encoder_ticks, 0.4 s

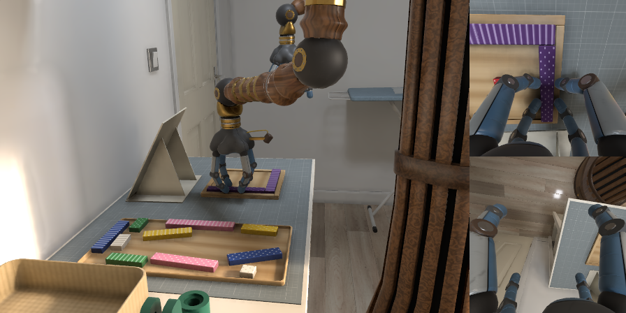R joints 44 78 -122 95 73 -60 -31, 635 -239 248, 0 0 -100, 0 100 0, 195, tips 0 -110 179, 109 0 179, 0 109 179, -109 0 179. L joints -55 -12 40 90 8 -83 6, 453 212 34, -4 0 -100, -99 14 4, 46, tips 0 33 179, 33 0 179, 0 -33 179, -32 0 179. Torso joints 690. Base. Camera -465 1013 490, 72 -63 -29, -67 -74 -4
2553,2933,660,3128,2876,1365,1693,195,0,-110,179,109,0,179,0,109,179,-109,0,179,1426,1915,2504,3075,2138,1102,2118,46,0,33,179,33,0,179,0,-33,179,-32,0,179,690,0,0,2048

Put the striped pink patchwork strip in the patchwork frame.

2553,2933,659,3128,2875,1365,1693,195,0,-110,179,109,0,179,0,109,179,-109,0,179,1420,1874,2513,3155,2166,1054,2124,46,0,32,179,33,0,179,0,-33,179,-33,0,179,690,0,0,2048
